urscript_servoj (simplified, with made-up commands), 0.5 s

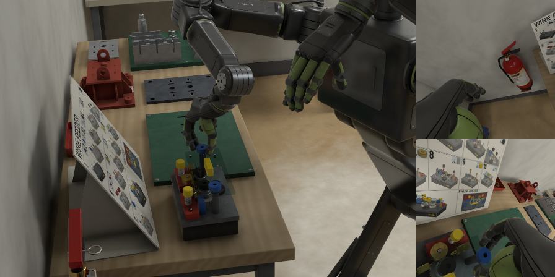R joints 105 30 -110 116 -96 107 -21, 411 -182 993, -1 1 -100, 22 -97 -1, 31, tips 15 24 124, 24 70 125, 7 70 125, -10 40 66, -22 39 59. L joints 128 54 -80 113 95 -100 60, 403 212 1278, 0 0 -100, -100 0 0, 96, tips 15 12 123, 21 -106 124, 4 -106 125, -13 -107 122, -28 -104 102. Torso joints 448. Base. Camera 1109 1028 1766, -45 -76 -47, -85 53 -4
right: servoj([1.8365, 0.5270, -1.9274, 2.0228, -1.6684, 1.8705, -0.3601])
right: rq_move(173)
right: set_thumb([0.015, 0.024, 0.124])
right: set_index([0.024, 0.070, 0.125])
right: set_middle([0.007, 0.070, 0.125])
right: set_ring([-0.010, 0.040, 0.066])
right: set_little([-0.022, 0.039, 0.059])
left: servoj([2.2348, 0.9399, -1.3881, 1.9707, 1.6590, -1.7486, 1.0413])
left: rq_move(0)
left: set_thumb([0.015, 0.012, 0.123])
left: set_index([0.021, -0.106, 0.124])
left: set_middle([0.004, -0.106, 0.125])
left: set_ring([-0.013, -0.107, 0.122])
left: set_little([-0.028, -0.104, 0.102])
set_torso([0.448])
set_base([0.000, 0.000, 0.0000])

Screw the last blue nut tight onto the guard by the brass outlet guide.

right: servoj([1.9500, 0.8603, -2.0566, 2.3742, -2.1873, 1.3870, -1.3082])
right: set_thumb([0.015, 0.025, 0.124])
right: set_ring([-0.010, 0.040, 0.065])
right: set_little([-0.021, 0.039, 0.059])
left: servoj([2.2358, 0.9383, -1.3880, 1.9675, 1.6591, -1.7498, 1.0399])
set_torso([0.447])
set_base([0.000, 0.000, -0.0001])
